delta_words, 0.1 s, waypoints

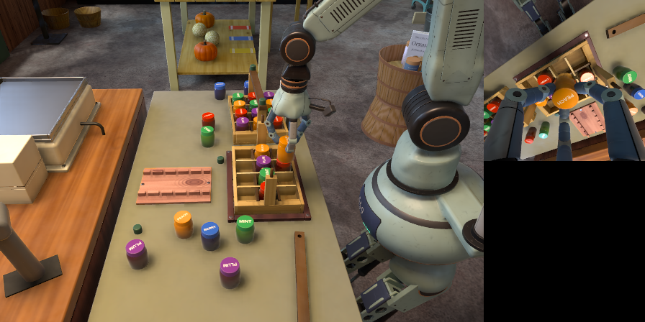R 121 543 757, 0 100 -1, -84 0 -54, 34, tips 0 -24 146, 22 13 146, -22 13 146. Base. Camera 715, 1 63 78, 100 -1 0

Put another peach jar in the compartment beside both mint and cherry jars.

R right 8 down 60 away 8 cw 7 close 14t500518492i477487488m522487488 B500501500
